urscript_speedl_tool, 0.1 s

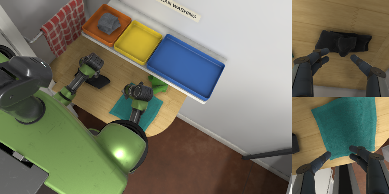R 38 1136 422, 0 100 0, 77 0 -64, 45, tips 0 -32 146, 12 30 147, -12 30 147. L -211 1173 610, 5 99 11, -90 0 44, 53, tips 0 34 145, 12 -36 147, -12 -36 147. Base. Camera 1284, 11 93 36, 99 -11 0

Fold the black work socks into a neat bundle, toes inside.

speedl(in_tool([0.002, 0.021, -0.007, 0.00, 0.00, 0.00]), a=5) # right
rq_move(165) # right
set_thumb([0.000, 0.000, 0.000]) # right
set_index([0.000, 0.000, 0.000]) # right
set_middle([0.000, 0.000, 0.000]) # right
speedl(in_tool([0.004, 0.047, 0.003, 0.03, 0.05, -0.07]), a=5) # left
rq_move(189) # left
set_thumb([0.000, -0.027, 0.000]) # left
set_index([0.000, 0.038, 0.000]) # left
set_middle([0.000, 0.038, 0.000]) # left
set_base([0.000, 0.000, 0.00])
